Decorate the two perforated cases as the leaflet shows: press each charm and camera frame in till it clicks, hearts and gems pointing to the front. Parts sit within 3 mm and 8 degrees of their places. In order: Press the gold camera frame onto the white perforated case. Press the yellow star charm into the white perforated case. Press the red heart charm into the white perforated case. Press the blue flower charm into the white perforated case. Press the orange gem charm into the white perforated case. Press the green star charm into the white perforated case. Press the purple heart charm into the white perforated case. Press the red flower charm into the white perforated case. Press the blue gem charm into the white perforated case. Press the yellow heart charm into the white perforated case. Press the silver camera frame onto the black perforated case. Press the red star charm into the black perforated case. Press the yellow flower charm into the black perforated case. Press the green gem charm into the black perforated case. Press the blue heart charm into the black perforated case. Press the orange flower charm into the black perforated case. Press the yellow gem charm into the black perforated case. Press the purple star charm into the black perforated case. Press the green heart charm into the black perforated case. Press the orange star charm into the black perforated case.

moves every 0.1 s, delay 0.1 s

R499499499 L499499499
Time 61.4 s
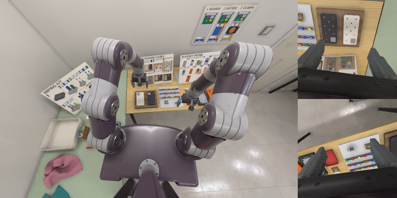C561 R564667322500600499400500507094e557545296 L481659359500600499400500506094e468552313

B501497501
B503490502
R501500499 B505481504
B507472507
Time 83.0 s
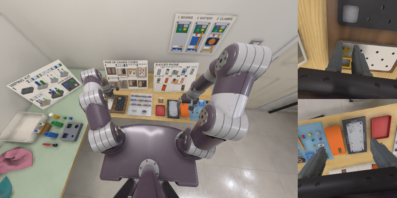C561 R565667322500600499400500507094e558546296 L408716369500600500481500402023e423601332

L522496492500518500500
L525496492500518500500
L525496492500517500500
L525497492499517500500
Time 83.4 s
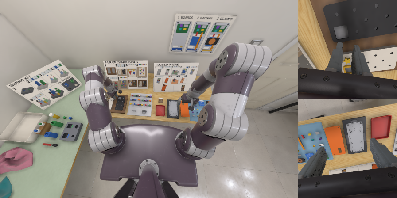C561 R565668322500600499400500507094e558546296 L417715366499600500454500411023e429597333

L525498491499518500500
L525498491500518499500
L525498492500518499500
L525499491500518500500
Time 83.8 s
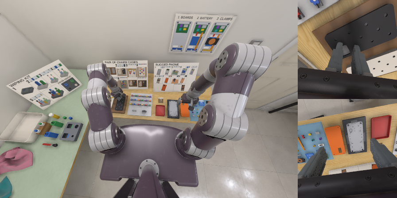C561 R565668322500600499400500507094e557546296 L428714363500600500432500427023e435593334

L525499492500518500500
L525500491499517500500
L525500492500517500500
L525500492500518499500
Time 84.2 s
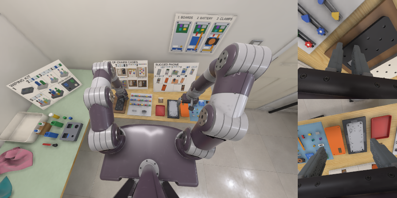C561 R565668322500600499400500507094e557546296 L439714359499600500415499448023e443591334

L525500491500518499500
L525501491500518500500
L525501492500518500500
L525501492500517500500
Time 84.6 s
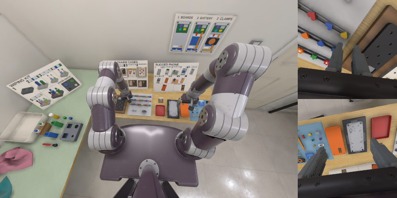C561 R565668322500600499400500507094e557546296 L450714356500600500404500473023e451591334

L525502491500517500500
L525503491500518500500
L524504492500518499500
L522504492500518499500
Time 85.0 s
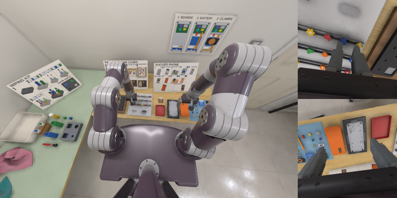C561 R564668322500600499400500507094e557546296 L461716353499600500400499501023e460591334

L518504494500518500500
L514505495500517500500
L510505496500514500500
L506504497500510500500
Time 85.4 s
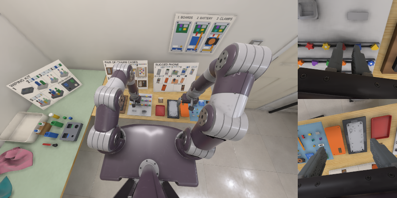C561 R564668322500600499400500507094e557546296 L469718350499600500404499527023e466593333

L502502498500505500500
hold
hold
L500504499500500499500
